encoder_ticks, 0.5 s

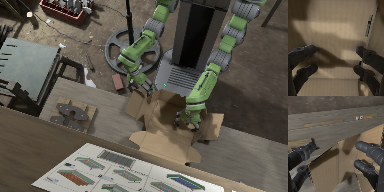R joints 9 -18 81 58 80 -147 -27, 511 -181 63, 17 31 -94, 2 95 32, 64, tips 18 -40 147, 18 40 147, -18 40 147, -18 -41 147. L joints -12 15 56 41 48 -133 -31, 606 91 19, 11 -1 -99, 3 100 -1, 64, tips 18 40 147, 18 -40 146, -18 -40 146, -18 40 146. Torso joints 641. Base. Camera 1056 28 1400, -36 -13 -92, -31 95 -2
2148,1842,2969,2709,2960,376,1740,64,18,-40,147,18,40,147,-18,40,147,-18,-41,147,1914,2216,2684,2510,2598,533,1697,64,18,40,147,18,-40,146,-18,-40,146,-18,40,146,641,0,0,2048

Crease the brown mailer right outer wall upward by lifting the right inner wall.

2081,1874,3021,2721,3001,447,1838,64,18,-40,147,18,40,147,-18,40,147,-18,-38,146,1913,2204,2681,2509,2582,558,1682,82,18,44,147,18,-55,147,-18,-40,147,-18,40,146,639,0,0,2048
